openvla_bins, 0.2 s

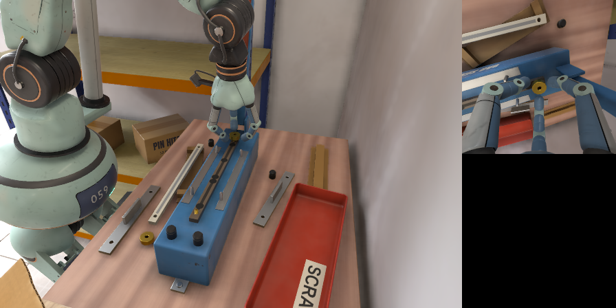R 8 -50 715, 5 72 69, 85 -39 35, 34, tips 0 -25 146, 22 13 146, -22 13 146. Base. Camera 453, 1 -84 -54

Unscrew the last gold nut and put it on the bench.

128 128 128 130 184 182 61 128 128 128 128 128 128 128 128 128 128 128 128
